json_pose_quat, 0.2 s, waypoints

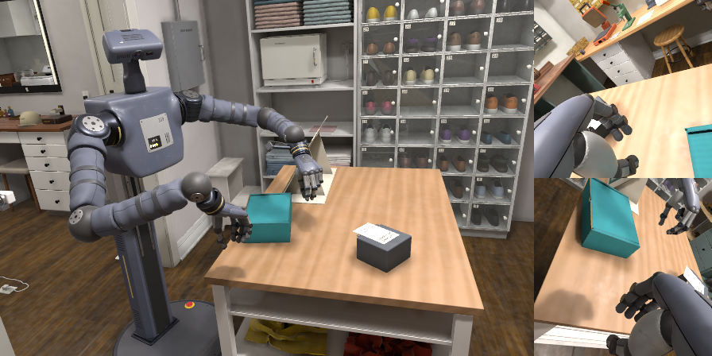R 545 -195 981, 2 -3 -100, 9 100 -3, 30, tips 15 24 124, 21 69 125, 4 69 125, -12 70 122, -28 72 109. L 614 146 988, 13 -16 -98, -76 62 -20, 26, tips 15 -27 124, 23 -67 125, 6 -67 125, -10 -40 66, -21 -39 60. Base. Camera 1164 -943 1523, -51 79 -36, 85 52 -7
{"right": {"position": [0.545, -0.195, 0.981], "rotation": [0.012, 0.043, 0.999, -0.015], "gripper": 0.030, "thumb": [0.015, 0.024, 0.124], "index": [0.021, 0.069, 0.125], "middle": [0.004, 0.069, 0.125], "ring": [-0.012, 0.070, 0.122], "little": [-0.028, 0.072, 0.109]}, "left": {"position": [0.614, 0.146, 0.988], "rotation": [0.027, -0.423, 0.900, -0.100], "gripper": 0.026, "thumb": [0.015, -0.027, 0.124], "index": [0.023, -0.067, 0.125], "middle": [0.006, -0.067, 0.125], "ring": [-0.010, -0.040, 0.066], "little": [-0.021, -0.039, 0.060]}, "base": [0.000, 0.000, 0.000]}

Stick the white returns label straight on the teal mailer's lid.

{"right": {"position": [0.546, -0.196, 0.980], "gripper": 0.029, "thumb": [0.015, 0.025, 0.125], "little": [-0.027, 0.071, 0.109]}, "left": {"position": [0.618, 0.137, 0.984], "rotation": [0.025, -0.419, 0.900, -0.117], "thumb": [0.015, -0.026, 0.124], "index": [0.024, -0.067, 0.125]}}
